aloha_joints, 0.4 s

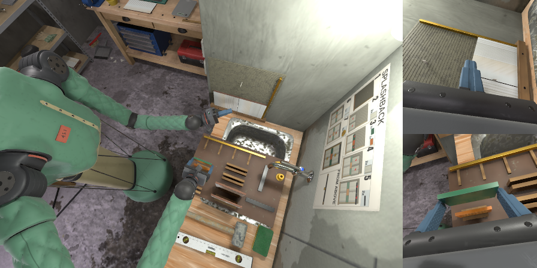R joints 72 64 -98 123 -112 26 3, 666 -174 139, 36 65 -67, 87 -49 -1, 99. L joints 11 0 -20 105 -57 -32 143, 853 77 193, 99 11 12, 12 1 -99, 0. Torso joints 867. Base. Camera 735 -379 1053, -5 38 -93, 99 -12 -10
[0.188, -0.001, -0.356, 1.840, -0.991, -0.565, 2.497, 0.00, 1.261, 1.114, -1.709, 2.138, -1.952, 0.458, 0.048, 0.90, 0.867, 0.000, 0.000, 0.000]

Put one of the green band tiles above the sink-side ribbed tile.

[0.187, -0.001, -0.356, 1.841, -0.991, -0.565, 2.497, 0.00, 1.288, 0.961, -1.654, 1.993, -1.814, 0.486, 0.063, 0.82, 0.867, 0.000, 0.000, 0.000]
